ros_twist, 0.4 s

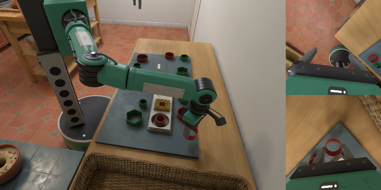R 389 -847 883, -1 0 -100, -92 -38 1, 57. L 602 292 1080, 0 0 -100, 0 -100 0, 110. Base. Camera 42 -1161 1448, 29 69 -66, 92 -39 0

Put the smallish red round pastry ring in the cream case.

right_twist: {linear: {x: -0.071, y: 0.137, z: 0.046}, angular: {x: 0.00, y: 0.00, z: 0.00}}
right_gripper: {position: 0.051}
left_twist: {linear: {x: 0.000, y: 0.000, z: 0.000}, angular: {x: 0.00, y: 0.00, z: 0.00}}
left_gripper: {position: 0.110}
cmd_vel: {linear: {x: 0.000, y: 0.000}, angular: {z: 0.000}}
